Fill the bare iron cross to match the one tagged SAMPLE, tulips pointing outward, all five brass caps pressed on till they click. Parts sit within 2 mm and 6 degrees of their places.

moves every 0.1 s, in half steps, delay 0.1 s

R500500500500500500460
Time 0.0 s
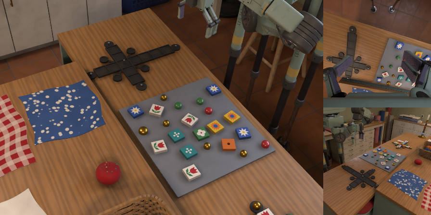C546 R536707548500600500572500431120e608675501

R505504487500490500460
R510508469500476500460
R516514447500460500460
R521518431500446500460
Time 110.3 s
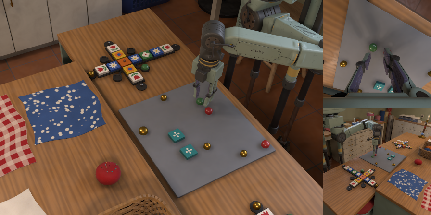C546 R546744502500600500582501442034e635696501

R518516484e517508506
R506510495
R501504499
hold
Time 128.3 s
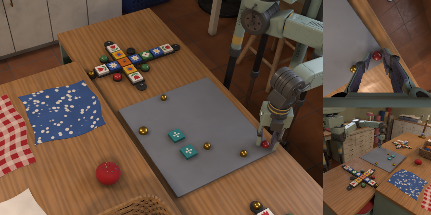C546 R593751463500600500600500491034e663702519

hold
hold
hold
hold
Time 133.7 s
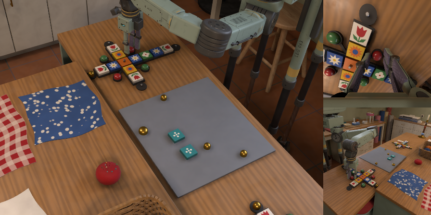C546 R481752573501600500558500582034e546691511

R503480494
R508460485500502500496
R523458454500506500500
R537472425500510500500
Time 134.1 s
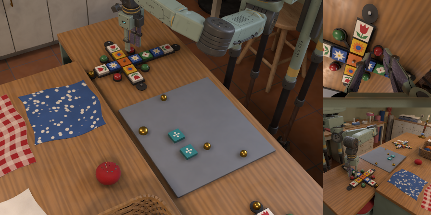C546 R482746571501600500559500581031e548689510

R547484407500512500500
R549490400500514500500
R551494399500516500500
R551498399500516500500
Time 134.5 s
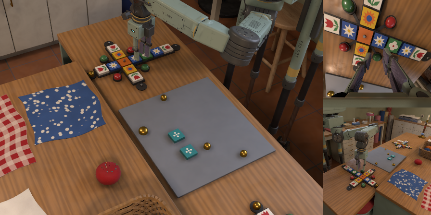C546 R494743547500600500568500574030e570690499

R549500400500514500500
R549502400499514499500
R548504401499514499500
R545504407499512499500
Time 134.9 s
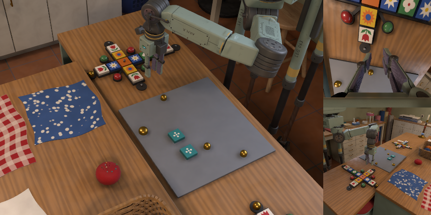C546 R503743528500600500574500567030e584693494

R540508419499510499500
R534510433500510500500
R520514457
R512518475499504499500
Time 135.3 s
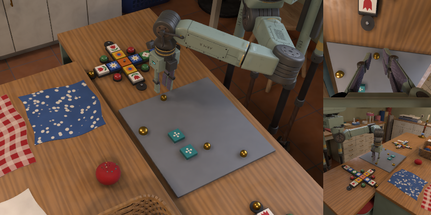C546 R512744512499600500579500561030e598698492

R505512490499502499500
hold
hold
hold
R500514500
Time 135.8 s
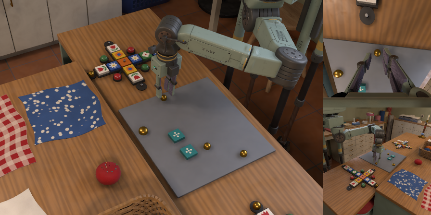C546 R513746510500600500580500560030e600699492

R501524501
R501524501
R500516500
R500508500
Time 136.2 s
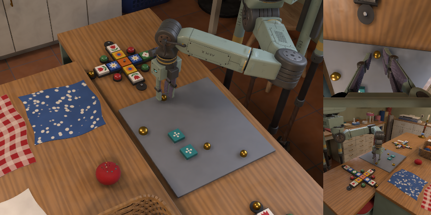C546 R513750510500600500580500560030e600701491

R500504500
hold
R500502500500500500470
hold
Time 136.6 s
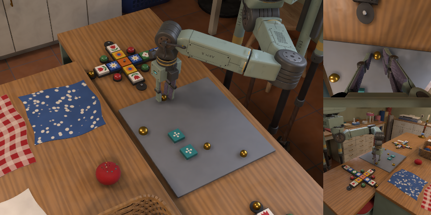C546 R513751510500600500580500560030e600701491

hold
hold
hold
hold
